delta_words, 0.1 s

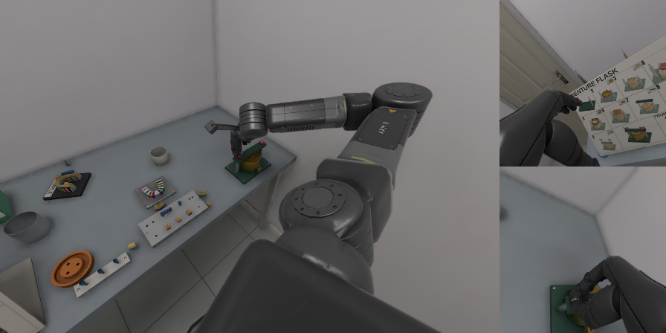R -8 442 497, -1 100 1, -21 -1 98, 3, tips 16 33 123, 23 46 123, 7 57 126, -10 43 56, -22 42 51. L -491 253 -215, -30 94 17, 81 34 -47, 96, tips 15 12 123, 21 -106 124, 4 -106 125, -13 -107 122, -28 -104 102. Base. Head -60 43. Camera 1318, 6 71 70, 100 -9 0

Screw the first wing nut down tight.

R right 1 down 2 near 1 tipaway 0 close 3t500499500i500500499m499500500r500500500l500500500 L right 0 B500500500
